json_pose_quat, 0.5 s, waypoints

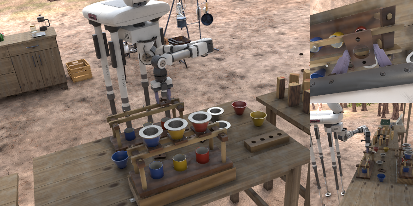R 566 -124 201, 0 0 -100, 20 98 0, 57. Base. Camera 1988 -958 1010, -79 43 -45, 53 84 -12
{"arm": {"position": [0.566, -0.124, 0.201], "rotation": [0.002, 0.101, 0.995, -0.002], "gripper": 0.057}, "base": [0.000, 0.000, 0.000]}

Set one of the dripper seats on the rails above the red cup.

{"arm": {"position": [0.566, -0.124, 0.189], "gripper": 0.048}}
